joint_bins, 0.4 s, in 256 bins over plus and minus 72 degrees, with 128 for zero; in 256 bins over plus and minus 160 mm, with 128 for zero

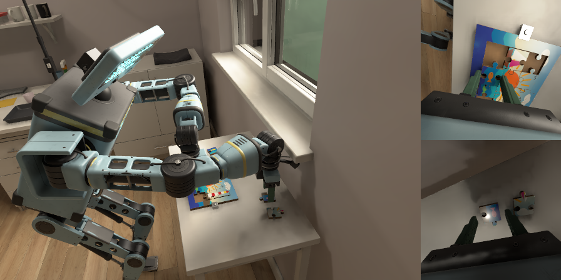R joints 116 12 -82 42 80 -89 28, 691 -170 31, 0 -1 -100, 2 -100 1, 61. L joints 126 3 -101 97 -90 81 14, 427 -59 32, 2 3 -100, 99 17 3, 43. Torso joints 312. Base. Camera 522 -898 743, -2 84 -54, 99 -4 -9

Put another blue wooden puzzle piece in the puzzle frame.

127 128 128 127 128 129 128 140 128 130 127 129 129 124 127 81 128 128 128 128
